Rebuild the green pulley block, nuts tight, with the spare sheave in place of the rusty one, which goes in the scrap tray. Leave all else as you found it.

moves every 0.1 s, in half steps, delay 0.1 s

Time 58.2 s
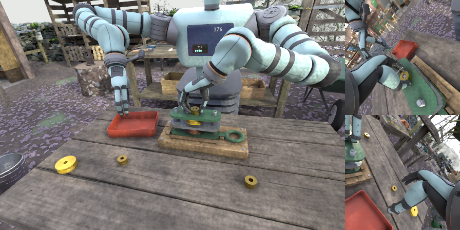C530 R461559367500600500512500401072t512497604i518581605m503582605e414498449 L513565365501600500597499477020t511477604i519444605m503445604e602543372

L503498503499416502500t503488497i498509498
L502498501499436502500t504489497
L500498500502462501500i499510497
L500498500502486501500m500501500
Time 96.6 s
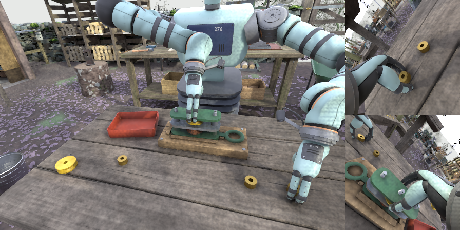C530 R513567365500600500472500404065t513500604i518578606m503578605e452496408 L564591315500600500555500584039t513487604i517434605m503437605e634541381

Lt501484498i500510499m500504499
Lt502477495i500515498m500507499
R499498502 Lt500502500i501500500m500499500
Lt499509501m500497501
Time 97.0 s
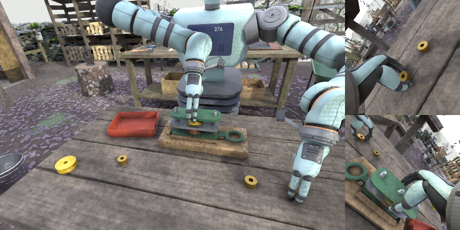C530 R513567366500600500472499404065t512500604i518578606m503578605e452496408 L564592315500600500554500584023t513476603i517441604m503440604e634541381

R499500504 Lt499512502i500495501m500496501
Rt500505500i500497500m500495500 Li500496501
R500498503i500496500 Lt500506501i500499501
Rt500505500m500495500
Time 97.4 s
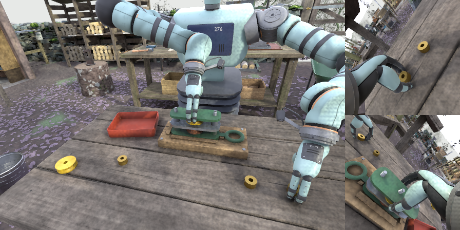C530 R513568366500600500472499404064t513501604i518578606m503578605e452496408 L564591315500600500554500584035t512485604i518436605m503437605e634541381

Rt500505500i500496500m500495500 Li500501500
Rt500501500i500496500m500500501
Ri500501500 Lt500501500
Rt500508500i500497500m500498500
Rt501517499i500492500m500494499 Lt501500500i500501499
Rt501524497i500485499m500491498 Lt500499500
hold
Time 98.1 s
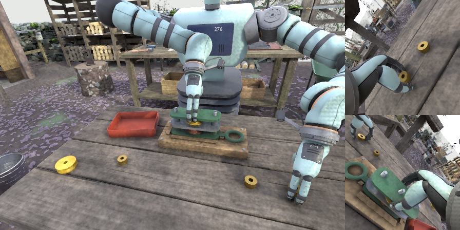C530 R513568366500600500472500404055t513507604i518574606m503574606e452496408 L564591315500600500554500584037t513487605i518437605m503436605e634541381

R499494502t501523497i499485499m500490499 Lt500499500i500499500
R499488502 Lt500498500m500501500
R500478503
R499472504
R499470502 Lt500497500
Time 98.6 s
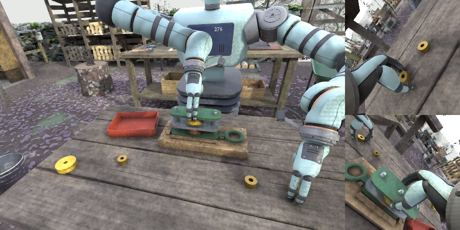C530 R513566366500600500472500404054t513507604i517573605m503573606e452494408 L564591315500600500554500584037t512487605i518437605m503437605e634541381

R499474502
R499482502 Lt500497499
R499490502 Lt501497499
R499494502 Lt501497499
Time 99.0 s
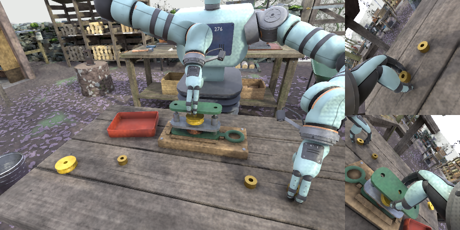C530 R513561366500600500472500404054t513507604i517573605m503573606e452491409 L564591315500600500554500584036t513486605i518437605m503437605e634541381

Lm500499500
Lt500499500
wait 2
R490488499 L499484502t500506500i500495500m500493500
R480480496500498500500 L499470502t499513500i500490500m500486500
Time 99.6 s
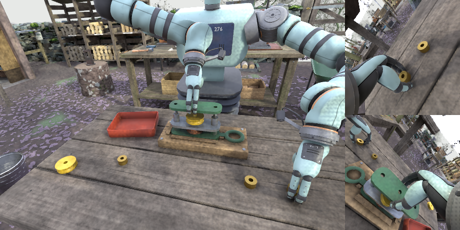C530 R513561366500600500472500404054t513507604i517573605m503573606e452491409 L564591315500600500554500584033t513483604i518437605m503437605e634541381

R459482489500496500500 L499456504t500518500i500485500m500484500
R437486481500494500500 L498446506t500516500i500486500m500486500
R420490474500492500500 L496434505i500490500m500492500
R411494469500490500500 L495424506t500505500
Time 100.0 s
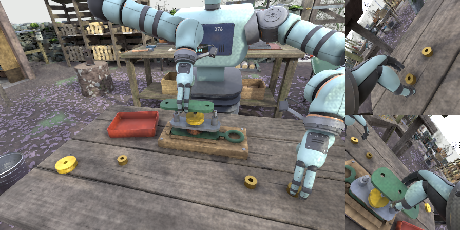C530 R504558362500600500475500403054t513507604i517573605m503573606e444492414 L564583315499600500554501584063t513498604i518423605m503422605e635536381

R407496468500490500500 L486414514500498500500m500499500
R405496467498490499500 L476408525500496500500
R405496467498490499500 L459420542501494498500
R407498468500490500500 L445438558501490498500
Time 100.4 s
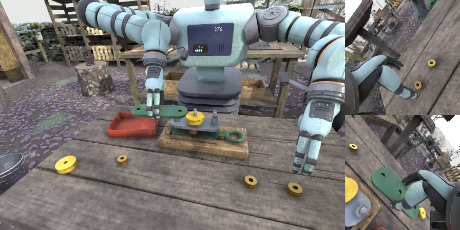C530 R484558355500600500483500401054t513507604i517573605m503573606e430496424 L561565317500600499553501585072t513503604i518418605m503418605e635528379

R408508469500492500500 L435464568500488500500
R412522470499492502500 L429486571500488500500
R431548476499492502500 L427496574502488501500
R453572484 L427496574502488501500
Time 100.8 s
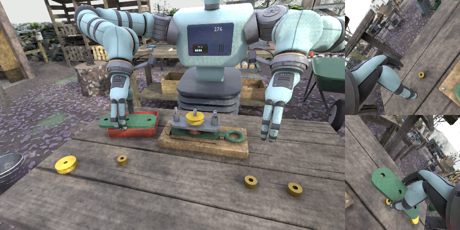C530 R464561347501600500490500401054t513507604i517573605m503573606e423501431 L547557331500600499546500589072t513503604i518418605m503418605e629523375

R477584493499498502500e502546488 L427496574502488501500
R494584500e507544485 L428498575500488500500
R505570504 L429498574500488500500
R505552504 L429496574502488501500
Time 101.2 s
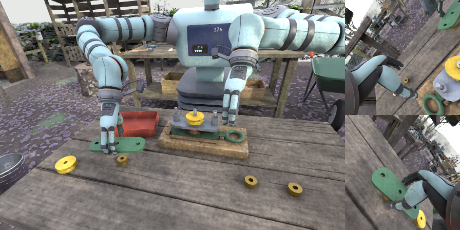C530 R457579345500600500492500400054t513507604i517573605m503573606e423511430 L531557348500600499537501593072t513503604i518418605m503418605e614521369

R505534504 L432498571502488501500
R503518503t500518498i500489499m500493499 L439504563500490500500
R504506501t500506500i500496500m500498500 L460518544500494500500
R503502503t500499500i500501500m500501500 L482534524502496501500
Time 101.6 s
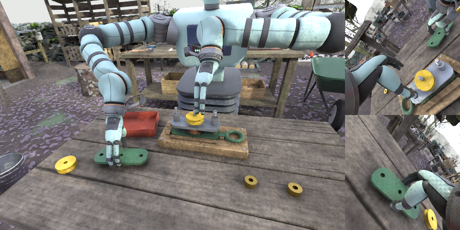C530 R457588345500600500492500400054t513507604i517573605m503573606e423516429 L515558363500600499529501596072t513503604i518418605m503418605e595517367

Rt500499500i500501500m500501500 L498542509
Rt500498500i500502500m500502500 L502544501
Rt500498500i500502500m500502500 L502544501
Rt500494500i500506500m500506500 L502542501t500496500i500504500m500503500
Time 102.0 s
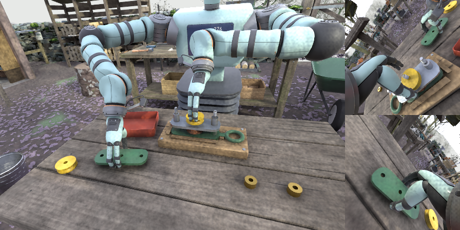C530 R457588345500600500492500400058t512504604i517575605m503575606e424517429 L513567366500600500527500596072t513503604i518418605m503418605e591522367

Ri500505500m500504500 L502534501t500495501i500503501m500501500
Rt500496500i500502500 L503524503t500488501i500508501m500504500e502530504
Rt500499500 L503512503t500498500i500502500m500501500
Lt500492500i500506500m500503500
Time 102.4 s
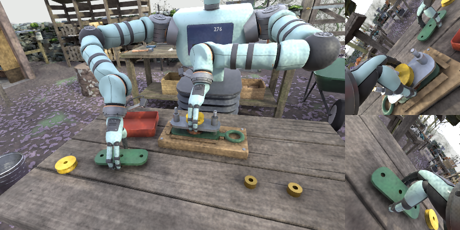C530 R457589345500600500492500400068t512499604i517580605m503579606e423517428 L513575366500600500527500596065t513498605i518422606m503420605e592529368

Lt500505499i500498499m500501500
hold
Li500496500
Li500498500
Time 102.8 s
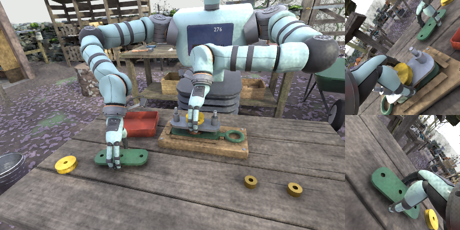C530 R457589345500600500492500400067t512499604i517579605m503579606e423517428 L513576365500600500527500596062t513498604i518424605m503422605e592530368

Lt500501500
hold
R504496501
Lt500499500
R504496501
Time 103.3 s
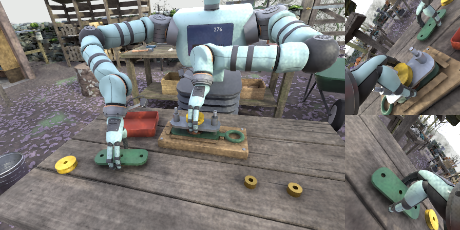C530 R457589345500600500492500400067t512499604i517579605m503579606e424517428 L513576365500600500527500596066t513500604i518422605m503422605e592530368

hold
hold
hold
L500500503
Lt500496500i500503500m500503500
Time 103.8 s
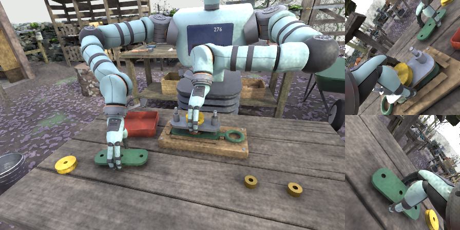C530 R457589345500600500492500400067t512499604i517579605m503579606e424517428 L513576365500600500527500596065t513499604i518422605m503422605e592530368

Lt500494500i500505500m500505500
Lt500494500i500505500m500505500
Lt500494500i500505500m500505500
Lt500498500i500501500m500501500
Lt500490500i500506500m500503500
Lt501481499i499511500m500505499
